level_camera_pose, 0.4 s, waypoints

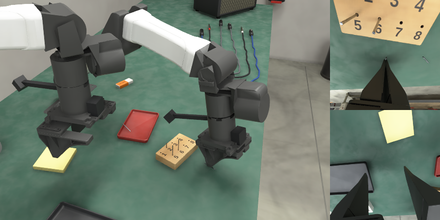R -204 408 476, 1 100 -4, 26 3 96, 75. L 108 510 519, 16 98 -15, 66 1 76, 1. Camera 523, 0 57 82, 100 -1 0
R449602369501600496526503596075 L527627380516598485566501576001

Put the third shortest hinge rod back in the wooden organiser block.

L527626380516598485566501576000
